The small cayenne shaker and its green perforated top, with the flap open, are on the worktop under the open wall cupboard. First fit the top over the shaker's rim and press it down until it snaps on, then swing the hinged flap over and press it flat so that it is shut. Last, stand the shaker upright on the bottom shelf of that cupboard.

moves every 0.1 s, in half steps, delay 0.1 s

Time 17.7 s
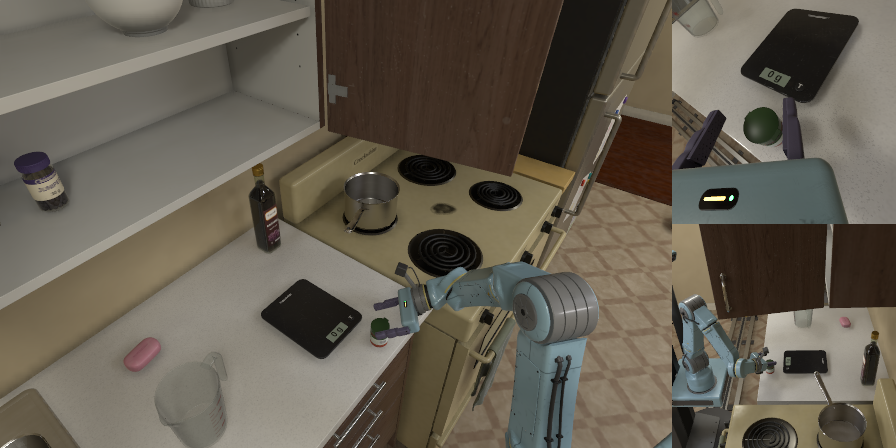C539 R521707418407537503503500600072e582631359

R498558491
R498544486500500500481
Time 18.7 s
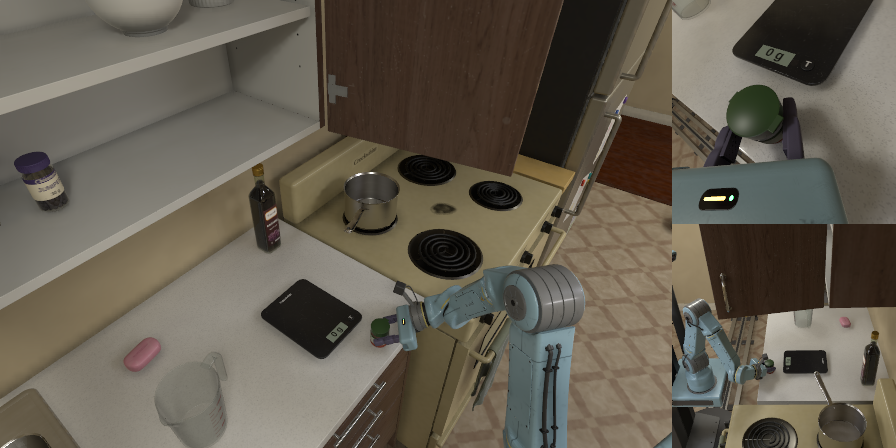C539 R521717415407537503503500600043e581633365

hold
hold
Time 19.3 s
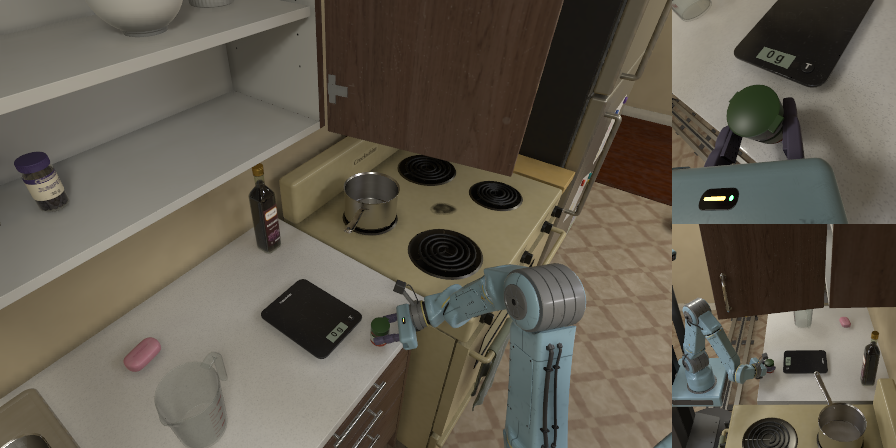C539 R521715415407537503503500600042e581632365

R500460500e500460500
R500450500e500456494
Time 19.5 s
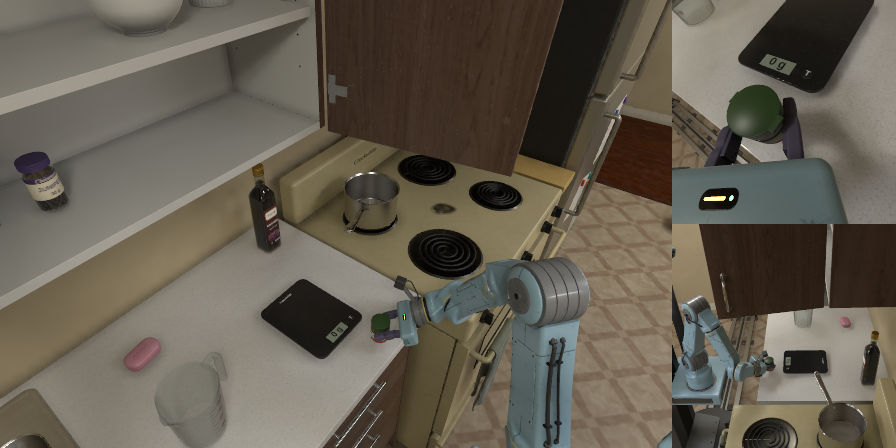C539 R521710415407537503503500600042e581626364

R500450500e501456492
R500454500e499458496
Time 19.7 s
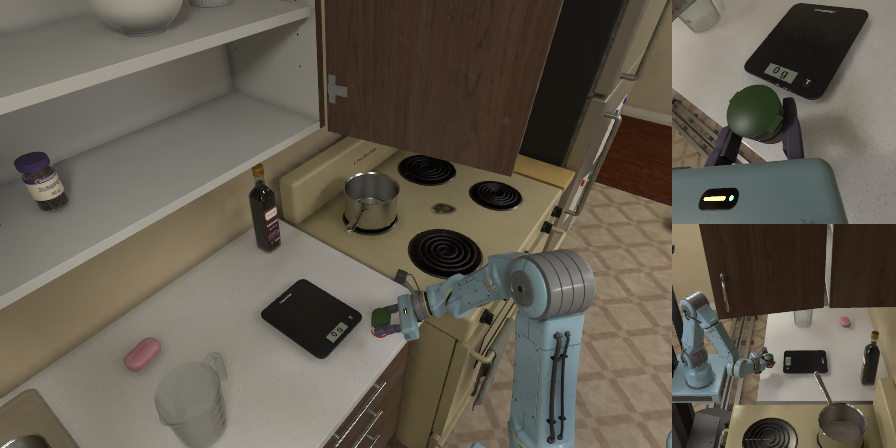C539 R521704415407538503503500600042e581622364

R500458500e500460500
R500458500e500460500
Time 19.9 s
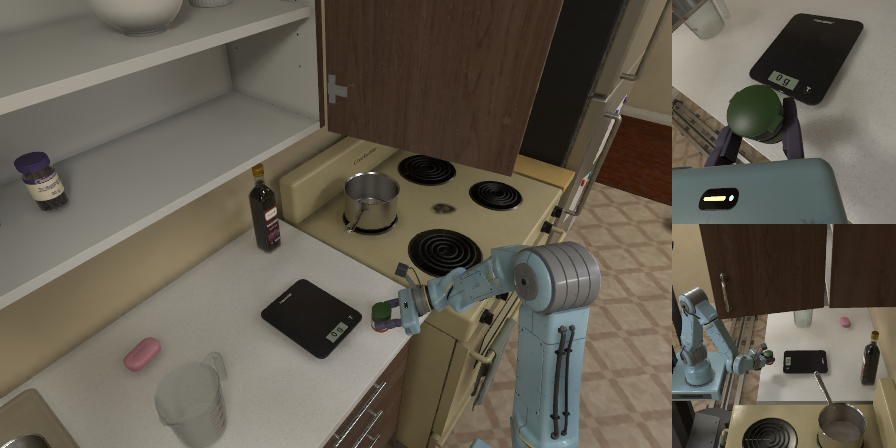C539 R521700415407537503503500600042e581617363

R500460500e500460503
R500462500e500460503
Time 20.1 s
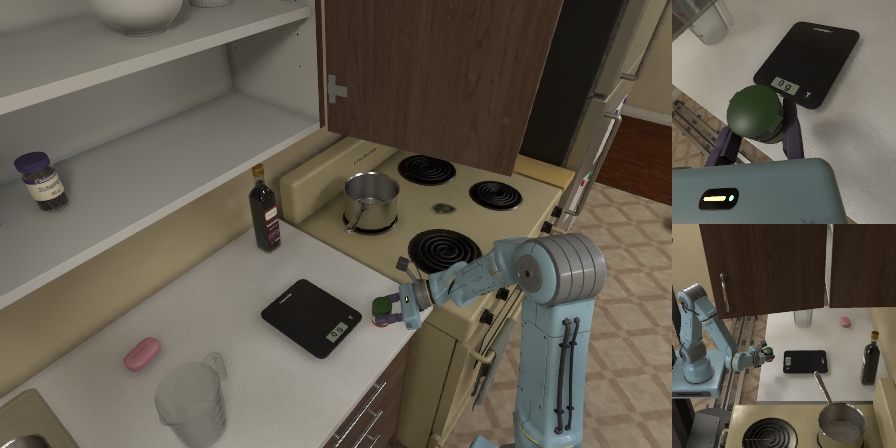C539 R521696415407537503503500600042e581615363

R500458500e500458500
R500456500e500458500
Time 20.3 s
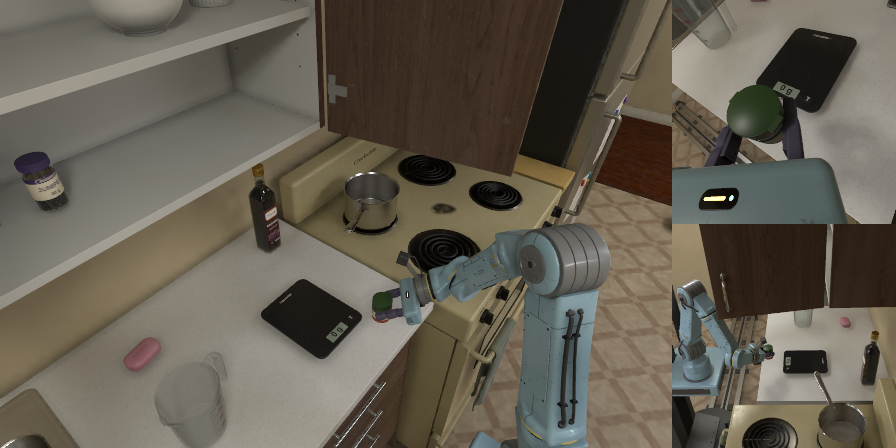C539 R521691415407537503503500600042e581608363

R500456500e500458500
R500460500e500458500
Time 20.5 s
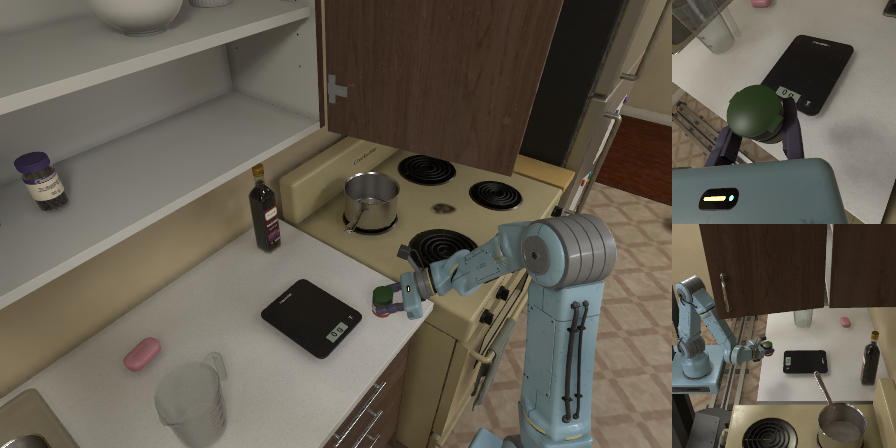C539 R521687415407537503503500600042e581606363

R500460500e500458500
R500460500e500460503
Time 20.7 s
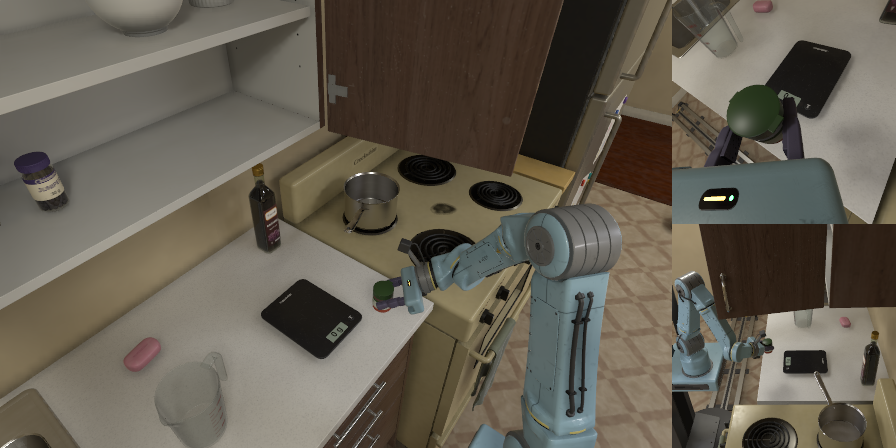C539 R521682415407538503503500600042e581599363

R500460500e500460503
R500458500e500458500
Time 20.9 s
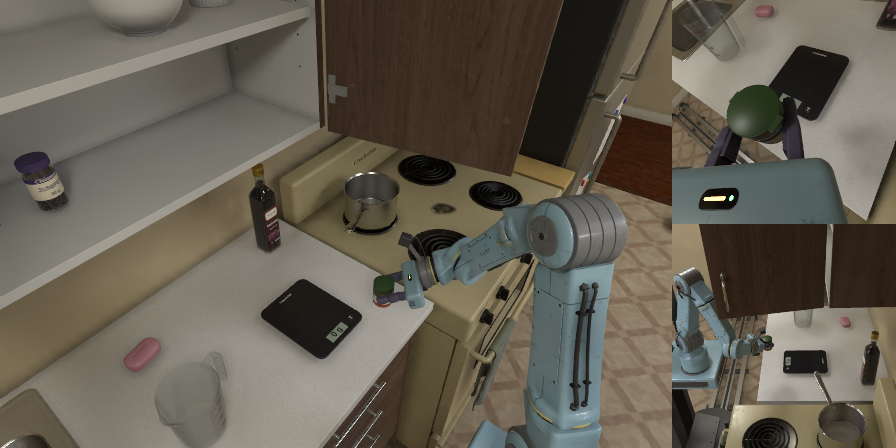C539 R521678415407537503503500600042e581597363

R500460500e500460500
R500460500e500460500
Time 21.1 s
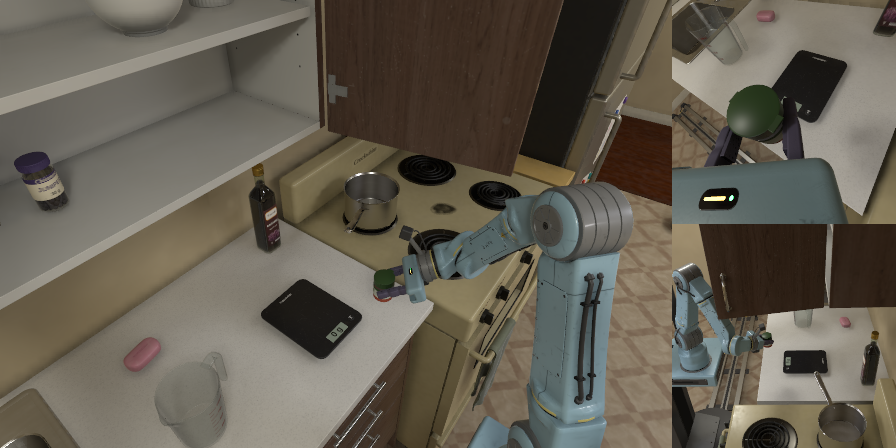C539 R521673415407538503503500600042e581590363

R500464500e500462506
R500474500e499466511
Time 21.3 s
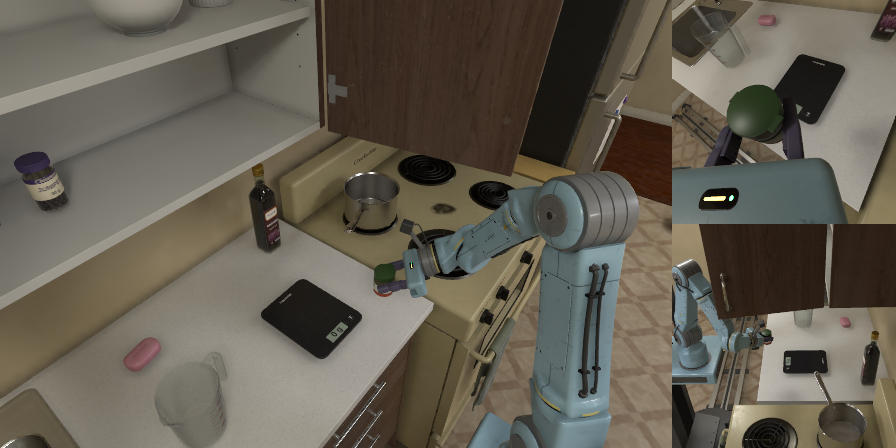C539 R521669415407538503503500600042e581588363

R500488500e499480508
R500496500
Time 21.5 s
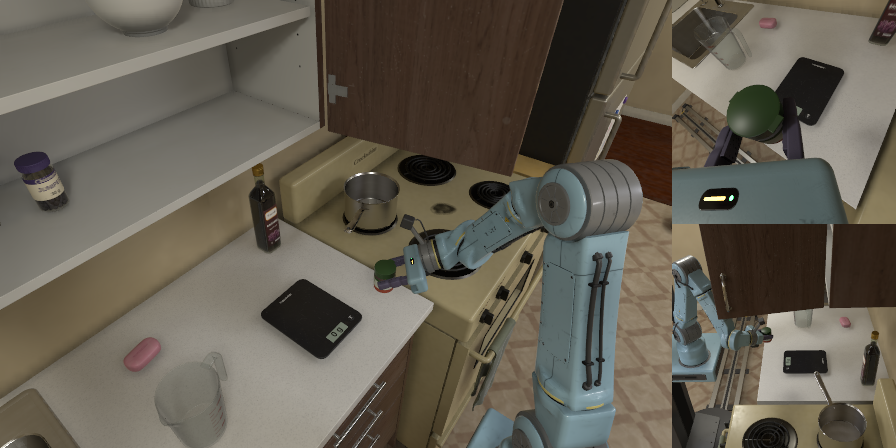C539 R521667415407538503503500600042e581583365

hold
hold
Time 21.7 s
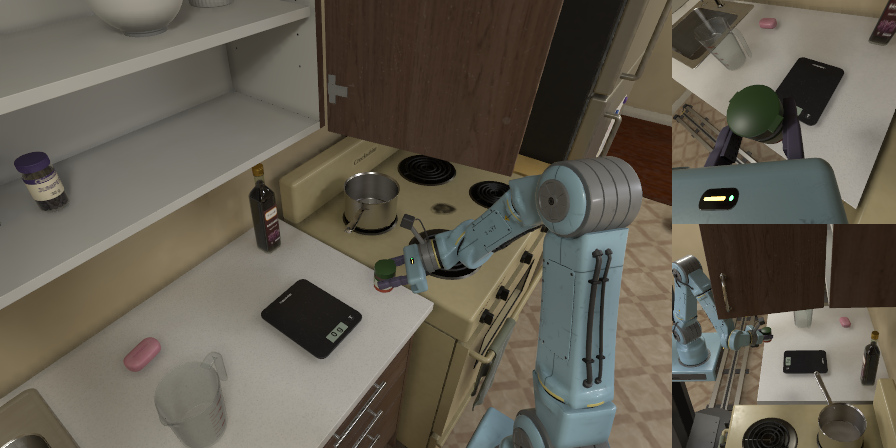C539 R521667415407538503503500600042e581583365

hold
R487478506500502500500
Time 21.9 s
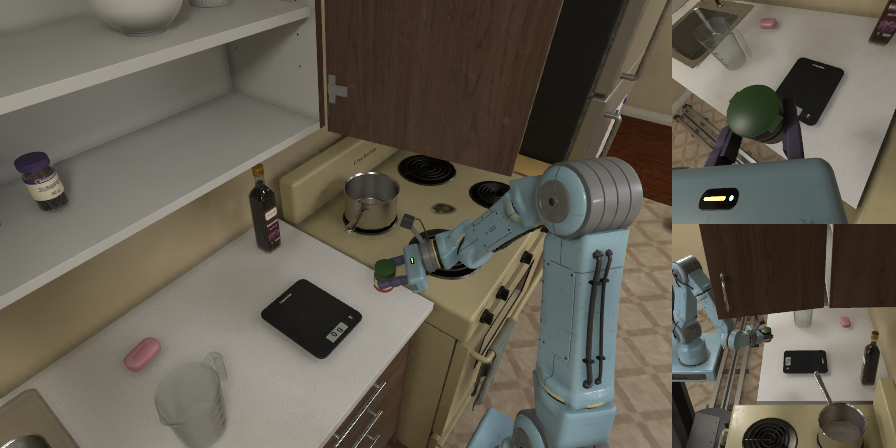C539 R521667415407538503503500600042e581583365

R472454510500506500500
R459434513500510500500
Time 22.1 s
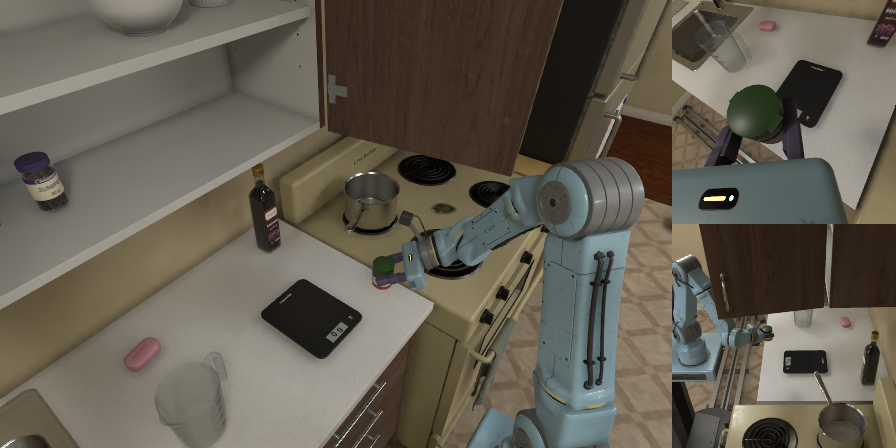C539 R518662416407538505505500600042e580582362

R454422517500512500500
R450416521500512500500
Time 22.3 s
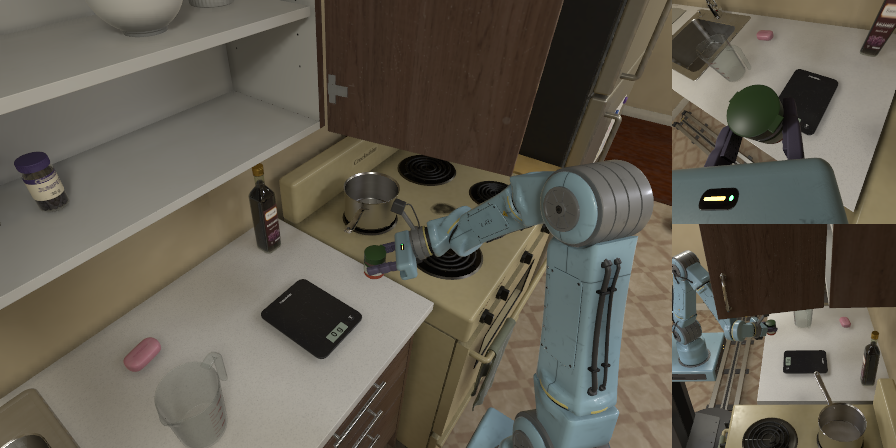C539 R514656418408538508508500600042e580581359

R450416521500512500500
R450416521500512500500
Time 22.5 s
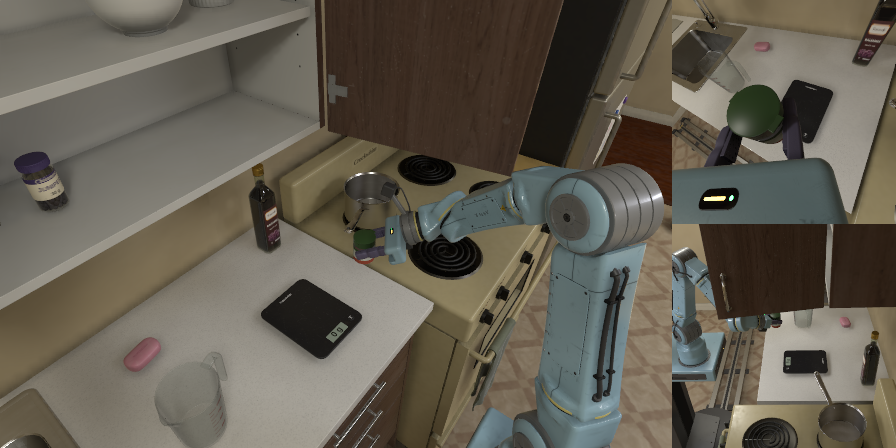C539 R509647420408538512513500599042e579579354

R451416520501512502500
R449414520501512502500
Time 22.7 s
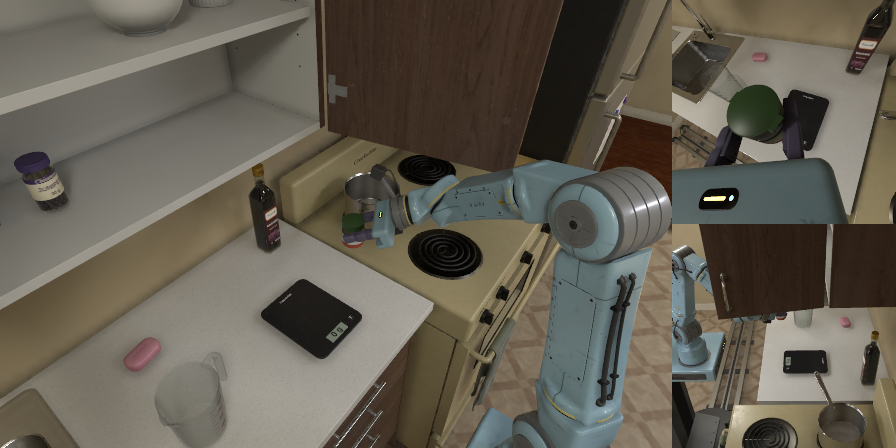C539 R502636423409538517518500598042e578578349

R449416520500512500500
R450416521500512500500
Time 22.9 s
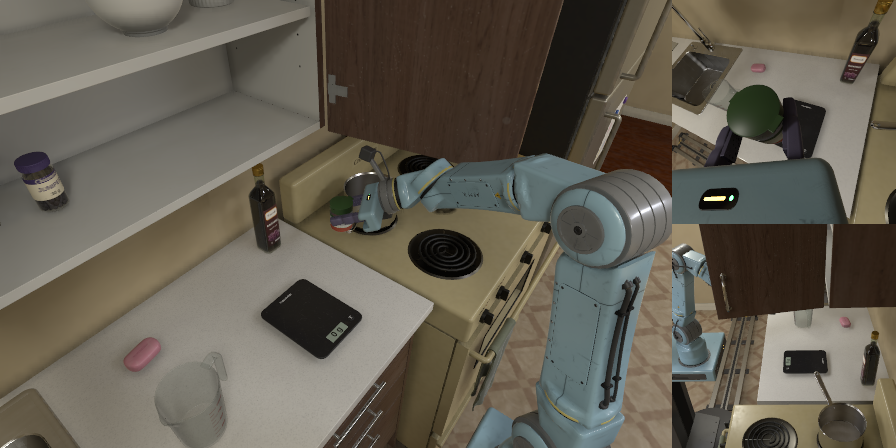C539 R498629425410538520521500598042e578578347

R451416520500512500500
R450416518501512502500
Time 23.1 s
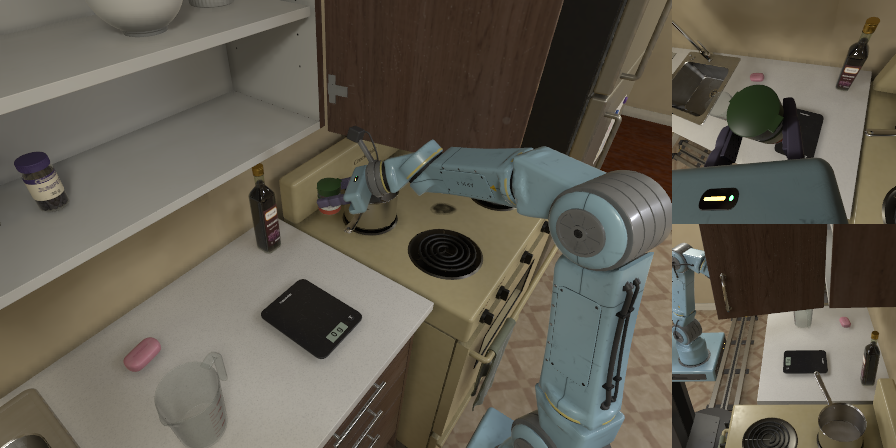C539 R491618428411538525527500596042e576578346

R450416521501512502500
R450418521500512500500
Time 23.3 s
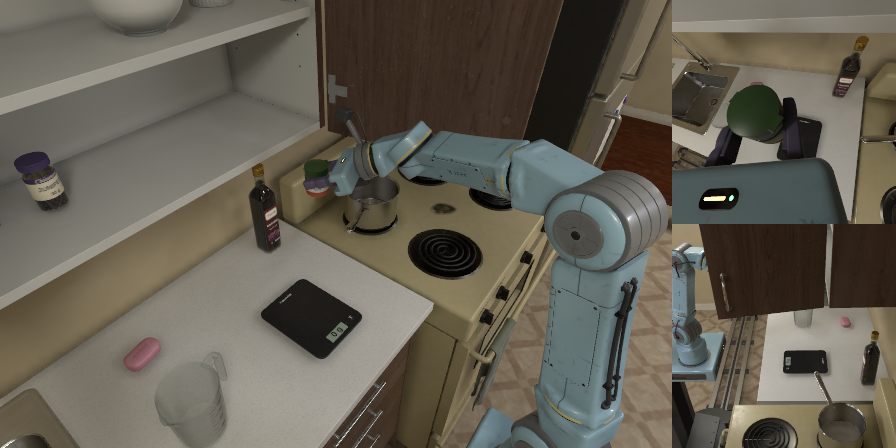C539 R485609430412538529531500595042e575578347

R454420520498510501500
R463432515500510503500
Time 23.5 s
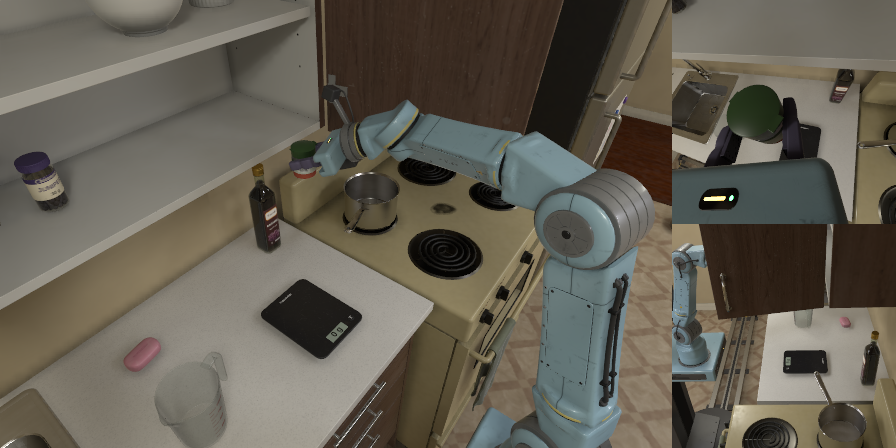C539 R480600432413538532535500594042e572579349

R473452512501508502500
R484476506
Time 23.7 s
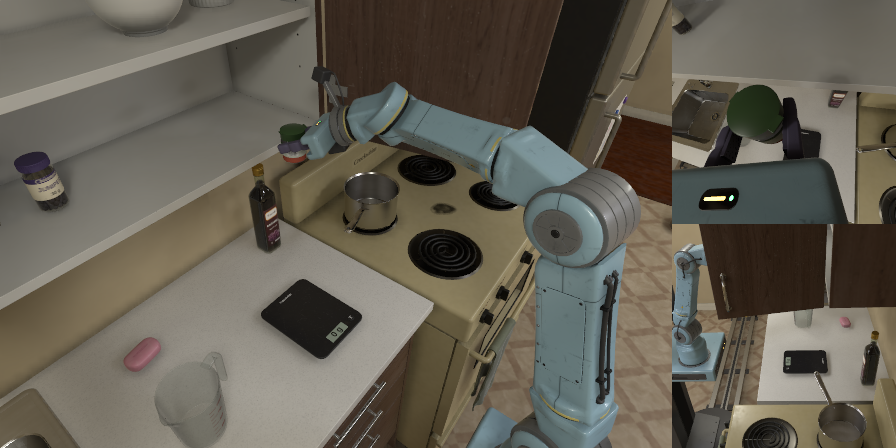C539 R477595433414537534537500593042e571579350

hold
R501500502
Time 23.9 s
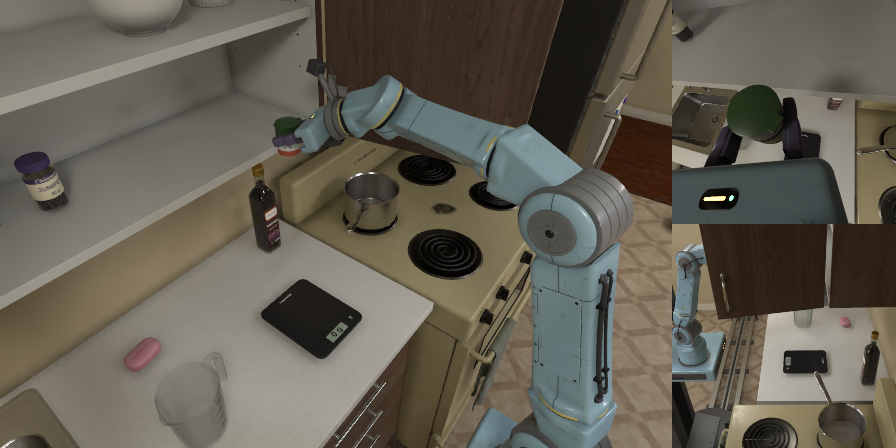C539 R476593434414537535538500593042e569580351

hold
hold
hold
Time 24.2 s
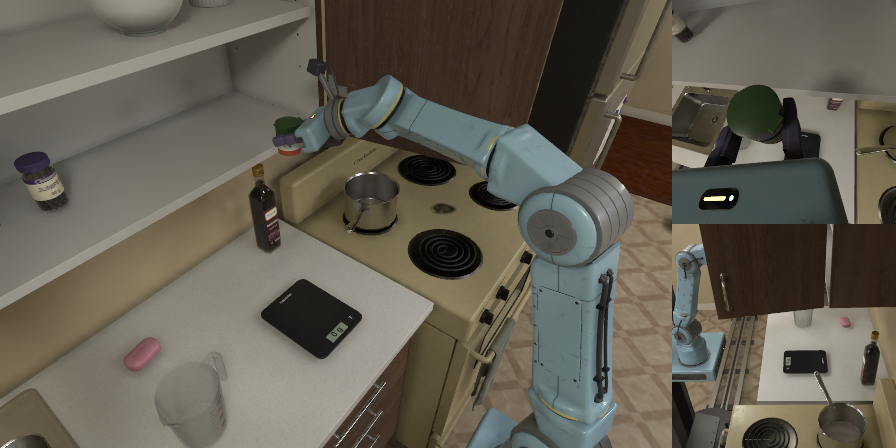C539 R476593434414537535538500593042e569580351

hold
R477500516
R454500536
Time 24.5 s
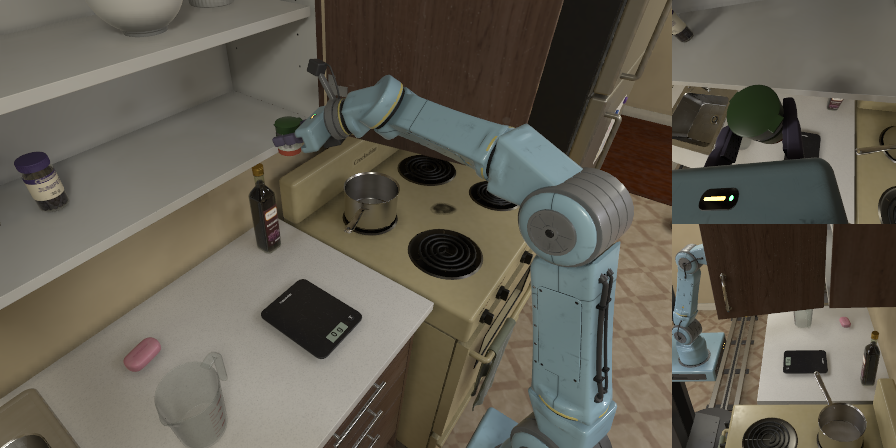C539 R476593434414537535538500593042e569580351

R434504552
R431502558498500501500
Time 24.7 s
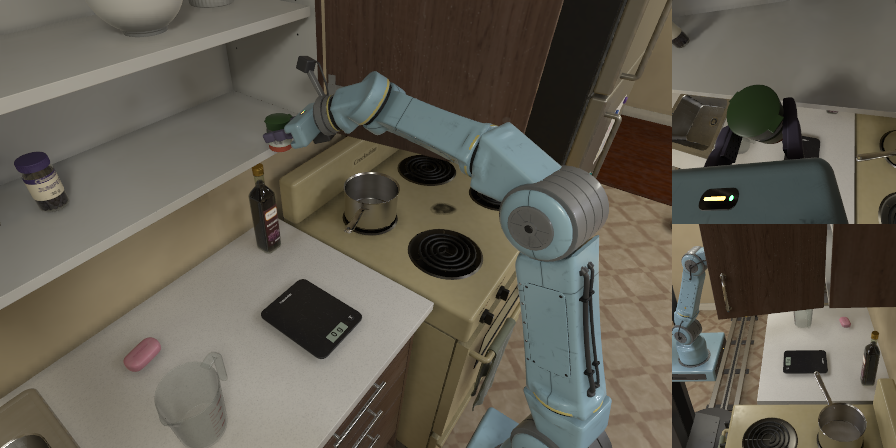C539 R468594440414538535538500593042e562584359

R430500559
R428504560
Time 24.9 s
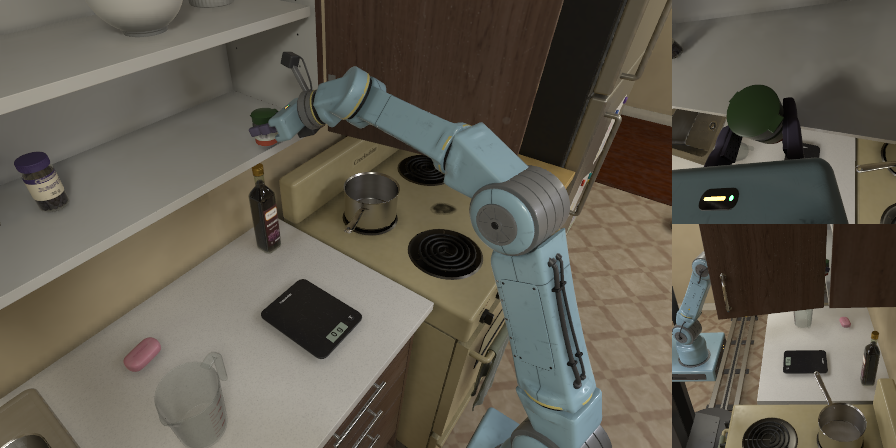C539 R460594447414538535538500593042e554589366

R440514550
R454522536
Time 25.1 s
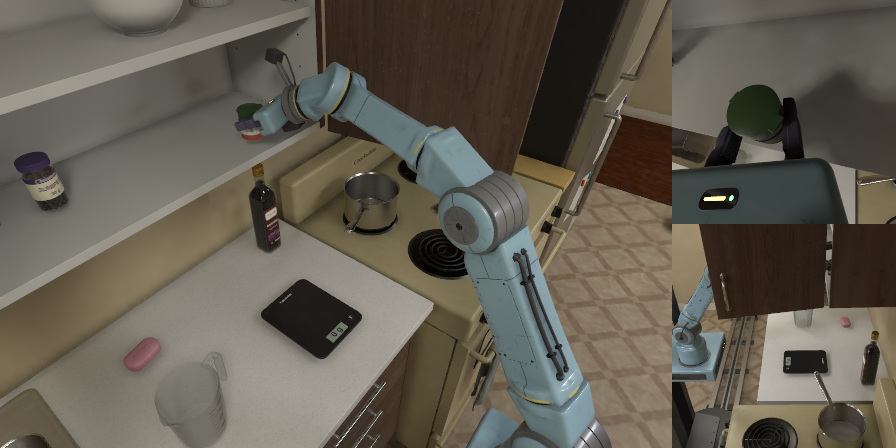C539 R453596452414538535538500593042e547596373

R477522519
R491522508
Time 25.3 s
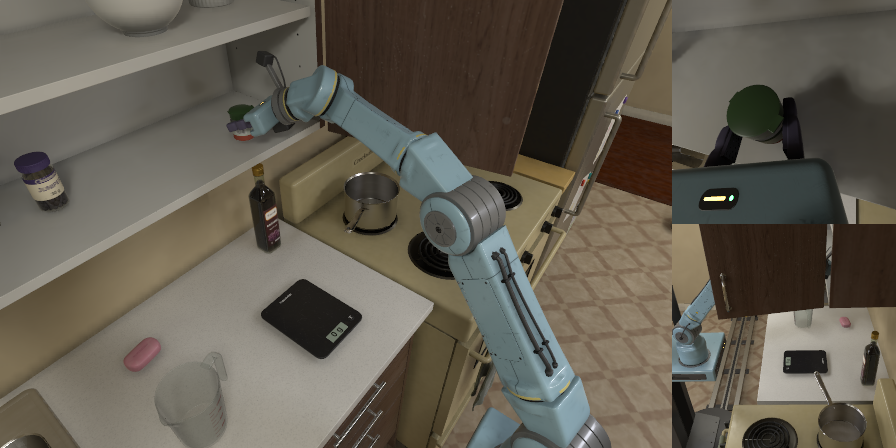C539 R450598455414538535538500593042e544599376

R500518500
R502514499
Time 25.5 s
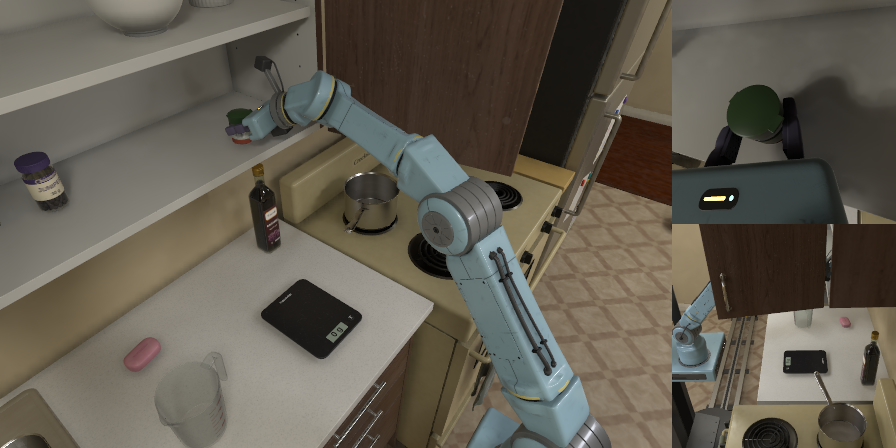C539 R449600455414537535538500593042e544599376

hold
hold
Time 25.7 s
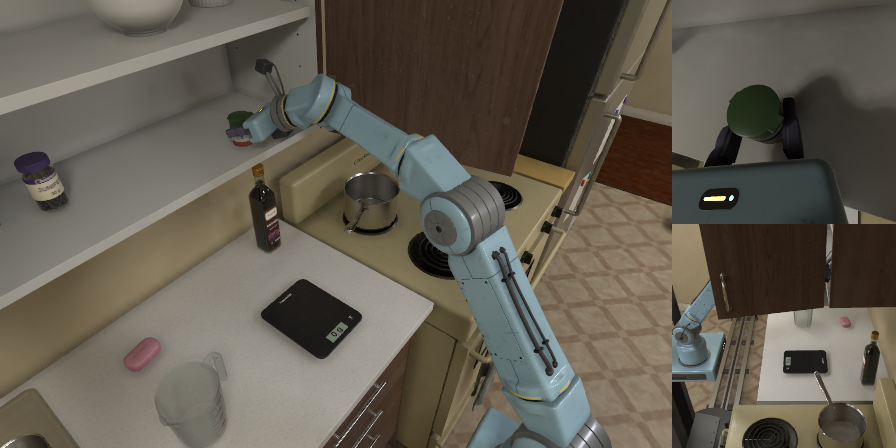C539 R450600455414537535538500593042e545598375

hold
hold
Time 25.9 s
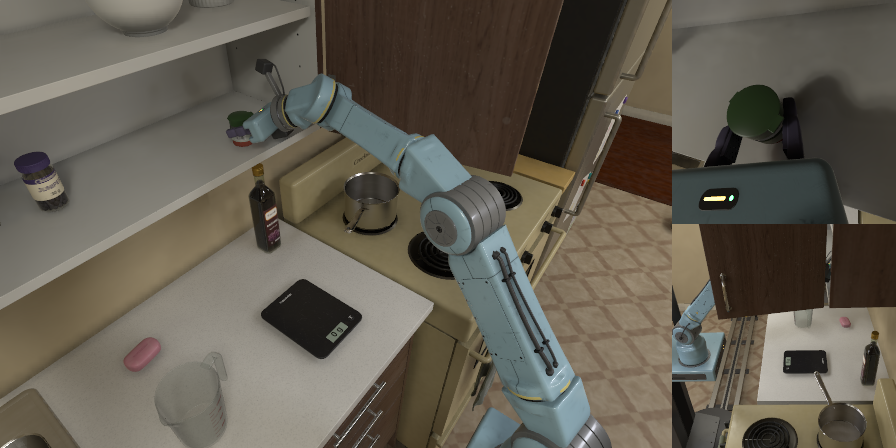C539 R450601455414537535538500593042e545598375

hold
R500500500500500500500
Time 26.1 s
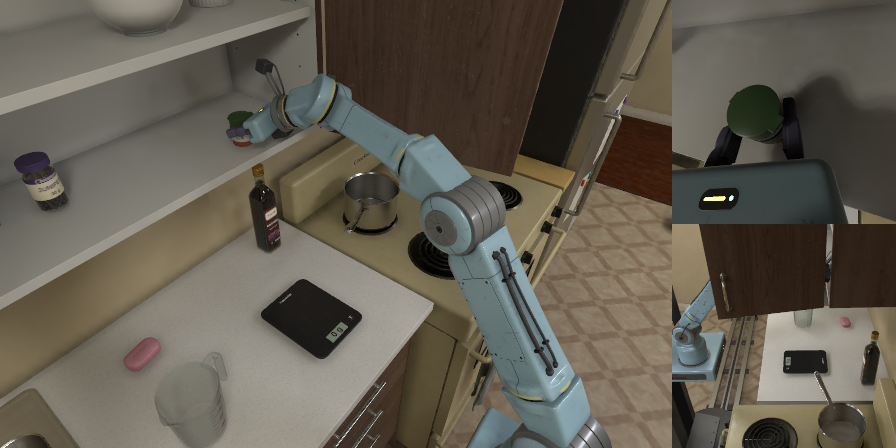C539 R450600455414537535538500593042e545598375

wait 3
R500500500500500500510
hold
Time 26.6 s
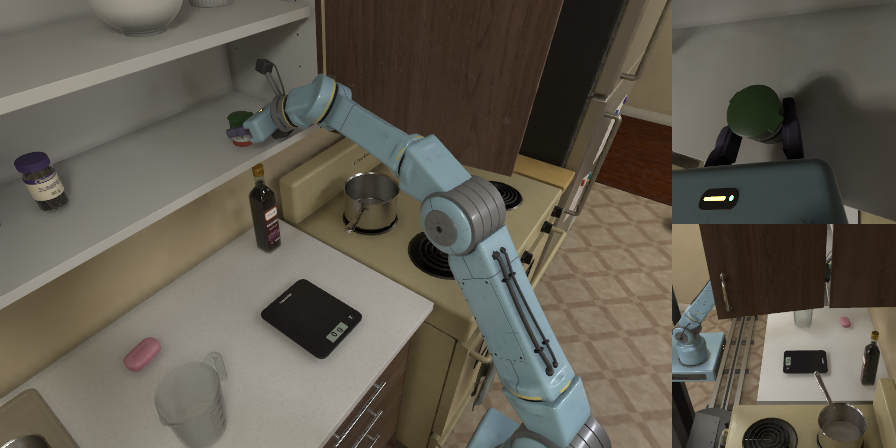C539 R450600455414537535538500593042e545598375

hold
hold
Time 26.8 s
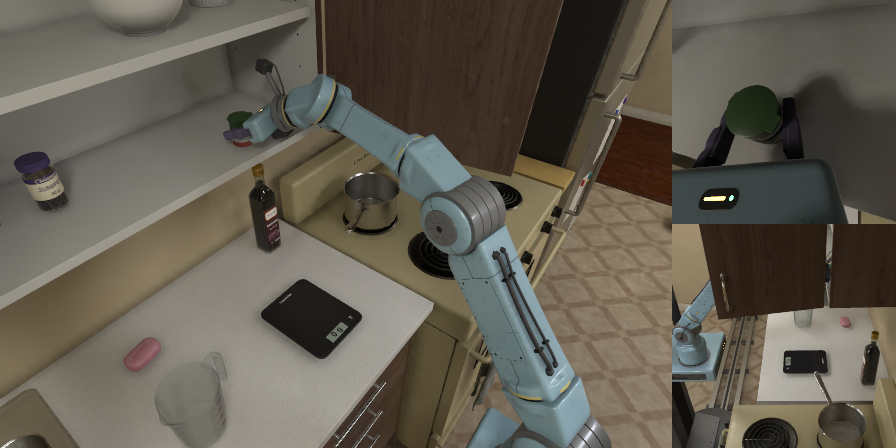C539 R450601455414537535538500593052e545598375

R501500502500500500515
R504500507
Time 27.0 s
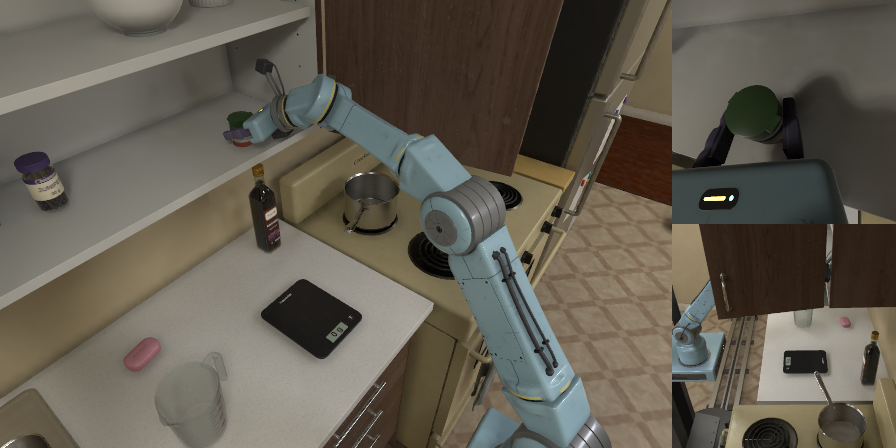C539 R450601455414537535538500593054e545598375

R511500509500500500512
R524500503
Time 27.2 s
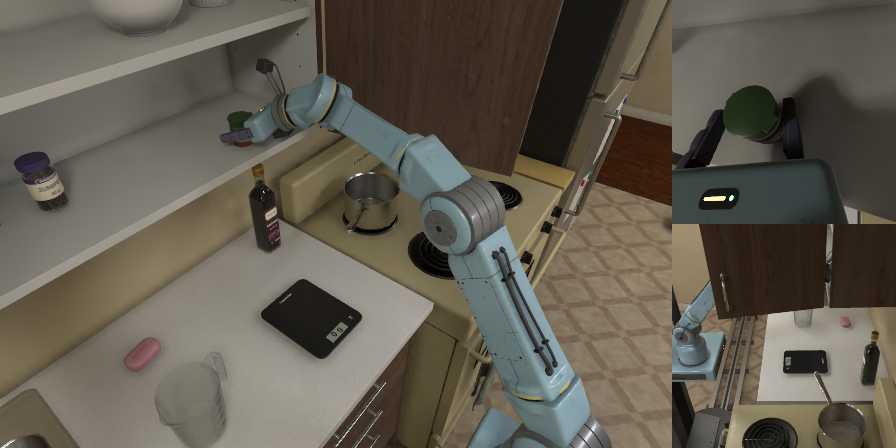C539 R450601456414537535538500593069e545599376

R540496492
R562492477
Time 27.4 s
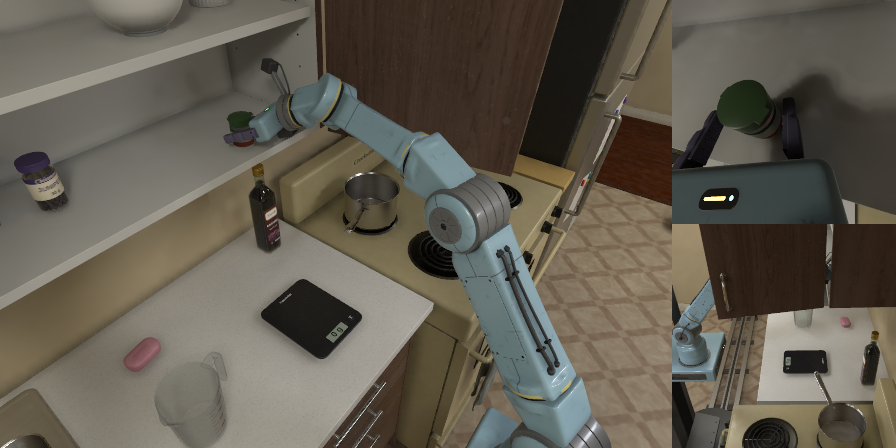C539 R455600455414537535538500593071e549596374

R576492470
R588490462
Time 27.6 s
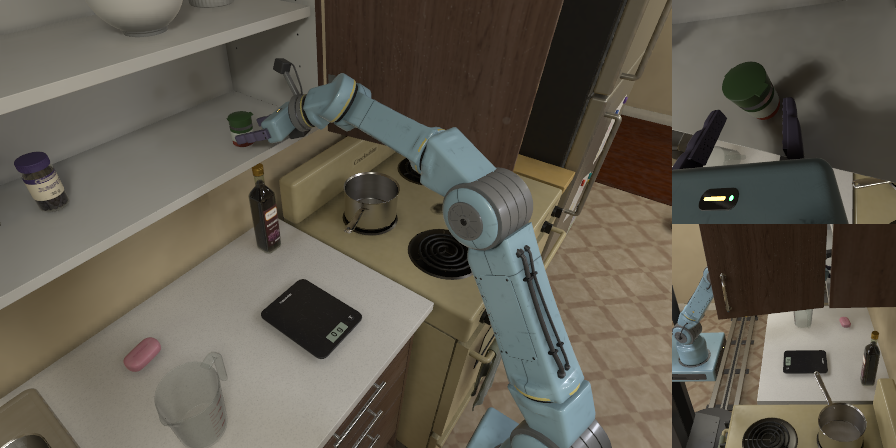C539 R463599452414537535538500593071e556590369

R585492465
R568494472499500498500
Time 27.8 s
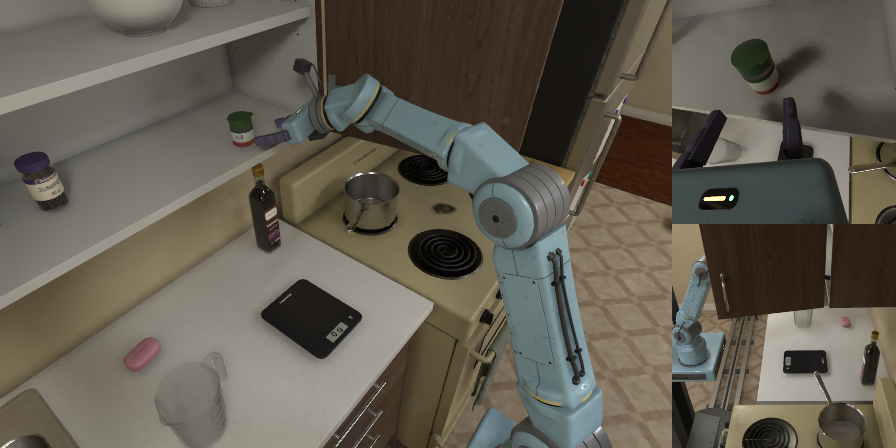C539 R471598449414537535538500593071e560587366

R549496480
R525498489
